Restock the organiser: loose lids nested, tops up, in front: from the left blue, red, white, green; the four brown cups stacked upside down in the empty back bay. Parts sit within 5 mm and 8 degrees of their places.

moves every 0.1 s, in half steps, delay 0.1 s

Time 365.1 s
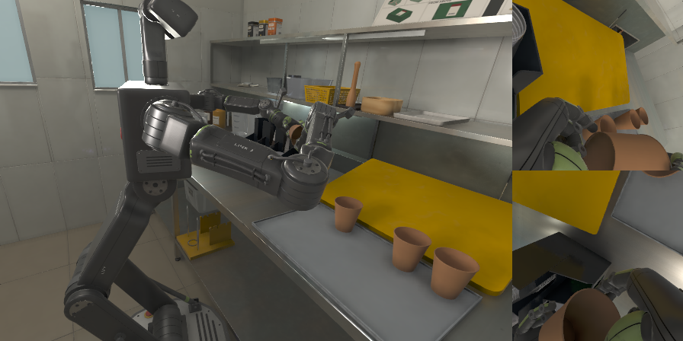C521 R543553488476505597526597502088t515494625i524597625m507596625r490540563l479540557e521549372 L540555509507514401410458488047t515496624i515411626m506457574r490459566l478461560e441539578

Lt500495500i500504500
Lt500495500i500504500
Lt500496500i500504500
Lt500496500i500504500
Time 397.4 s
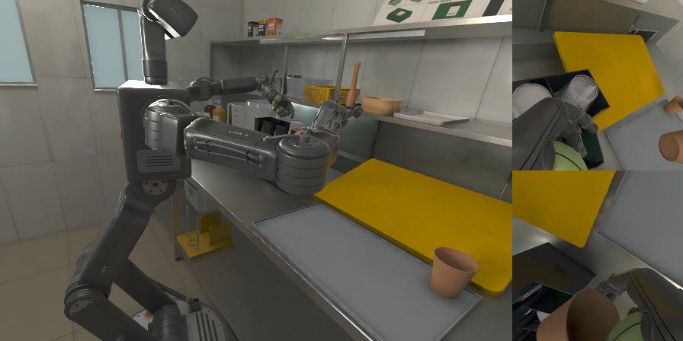C521 R545554478473510596529596498081t515501624i523598626m506596625r490541562l478539557e518536362 L531545549497540409408464487049t515497625i515410625m506457574r490460566l479461559e433528581

R486494550506504505500 L533534429469494503500
R493496528 L534532419475494503500
L530530414480496502500e532538489
R498498499e502496504 L524520422489496501500
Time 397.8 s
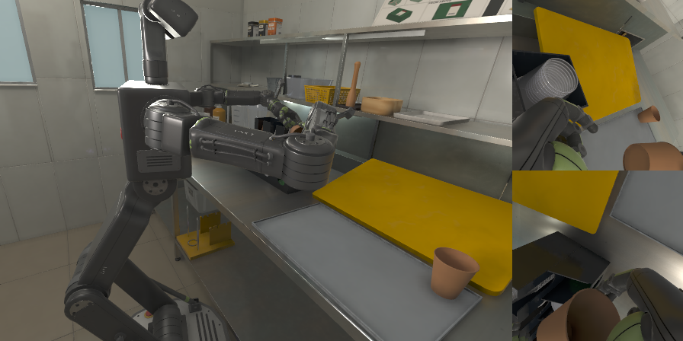C521 R543553488476505597525597501081t515501624i523598626m506596625r490541562l478539557e521538370 L539552531500518402409458492049t515497625i515410625m506457574r490460566l479461559e439537579

L516512441
L507502465
L501504486500500500500
hold
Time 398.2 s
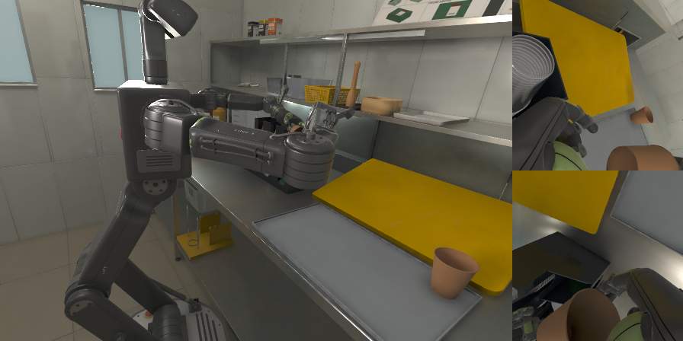C521 R543553488476505597526597501081t515501624i523598626m506596625r490541562l478539557e521537370 L542554523501516401410458492049t515497625i515410625m506457574r490460566l479461559e441538578

L497498500
hold
hold
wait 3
L496502486t501501500i500498500
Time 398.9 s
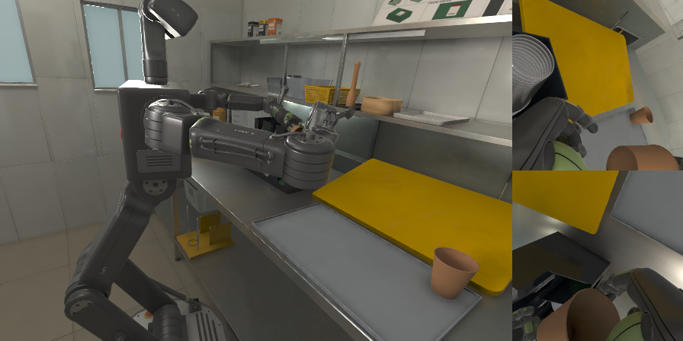C521 R543553488476506597526597501081t515501624i523598626m506596625r490541562l478539557e521537370 L542554523501516401410458492049t515497625i515410625m506457574r490460566l479461559e441538578

L494506472
L494508459t500501500i500499500
L495506455
L497502456
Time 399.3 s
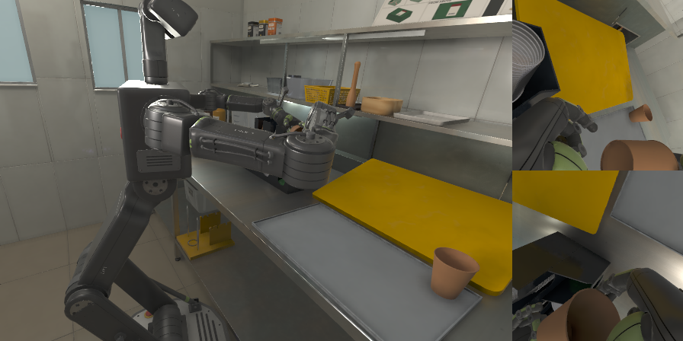C521 R543553488476506597526597501081t515501624i523598626m506596625r490541562l478539557e521537370 L541556516501516401410458492050t515498625i515408625m506457574r490460566l479461559e442539578

L500500462
L501498470
L499498479
hold
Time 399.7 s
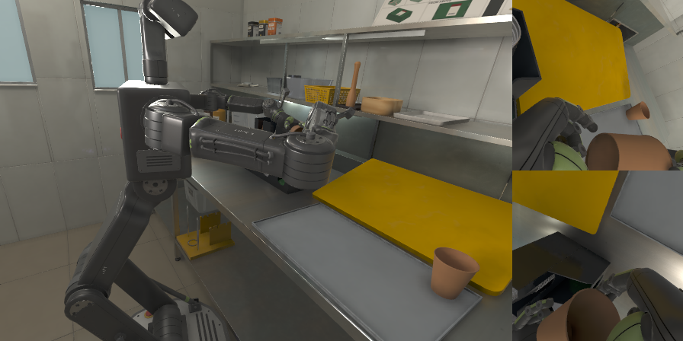C521 R543553488476506597526597501081t515501624i523598626m506596625r490541562l478539557e521537370 L541556510501516401410458492050t515498625i515408625m506457574r490460566l479461559e443538577

L498496496
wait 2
Lt500497500i500505500
hold
Lt500497500i500505500
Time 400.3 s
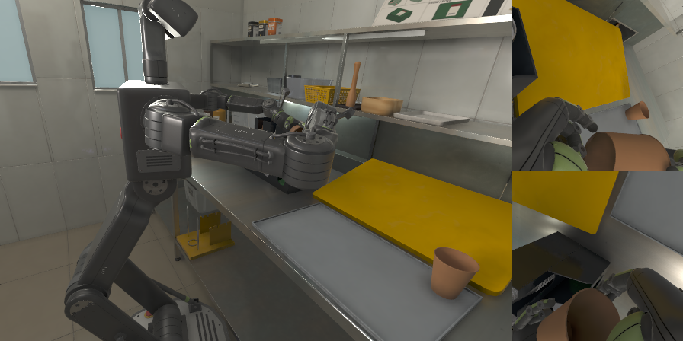C521 R543553488476506597526597501081t515501624i523598626m506596625r490541562l478539557e521537370 L541556509501516401410458492048t515496625i515411625m506457574r490460566l479461559e444538577

Lt500497500i500505500
Lt500497500i500505500
Lt500497500i500505500
Lt500497500i500505500
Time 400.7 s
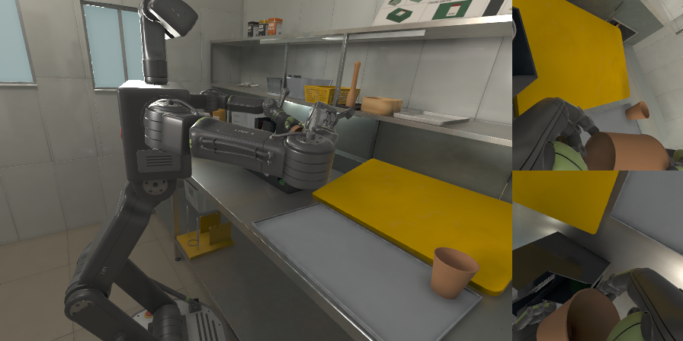C521 R543553488476506597526597501081t515501624i523598626m506596625r490541562l478539557e521537370 L541556509501516401410458492041t515493625i515417625m506457574r490460566l479461559e444538577

Lt500497500i500505500
Lt500501500i499500500
Lt500499500i500502500m500500499r500500499
Lm500500498r500500498l500500498
Lt500498500i500503500m500500497
Lt500498500r500499498
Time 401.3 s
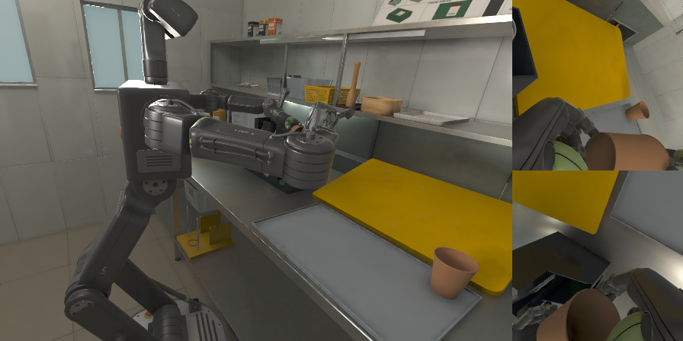C521 R543553488476506597526597501081t515501624i523598626m506596625r490541562l478539557e521537370 L541556509501516401410458492039t515492625i515420626m506457572r490460564l479461558e444538577

Lt500497500i500503500m500500498
Ll500500499
Rt501502500i499500500m500499500 Lr500500499
Rt500501500i499500500
R497496500t500499500i500501500m500501500
R498496499t500497500i501503500m500503500
R498498496t500495500i501505499m500505500
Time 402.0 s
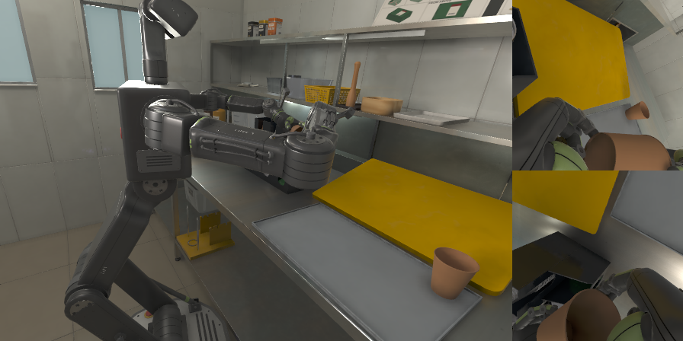C521 R543553488476506597526597501083t515500624i523599626m506597625r490541562l478539557e521537370 L541556509501516401410458492038t515492625i515421626m506457570r490459562l478461557e444538577

Rt500488499i500505499m500509500r500500502l500500501
R498498493i500504499l500500502
R498498486r500500502 L497498500
R500498474r500500502 L498498503
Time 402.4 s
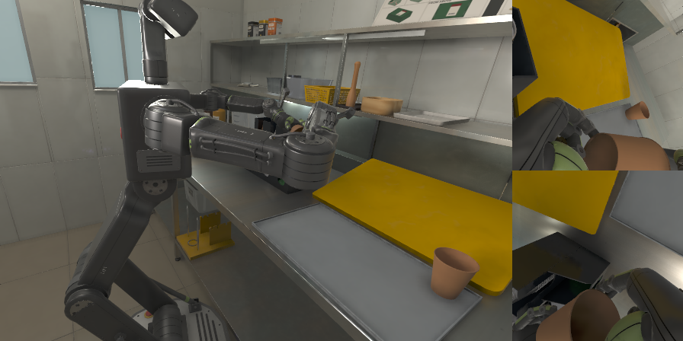C521 R543553487476506597526597501096t515488623i524605624m506606625r490541564l478539558e521537368 L541556509501516401410458492038t515491625i515421626m506457570r490459562l478461557e444538577

R501498460l501500501 L496494512
R504494447r500499501 L493488522503502500500
R508486445497494495500 L488474531511502499500
R517476453492490488500 L484456536521504496500
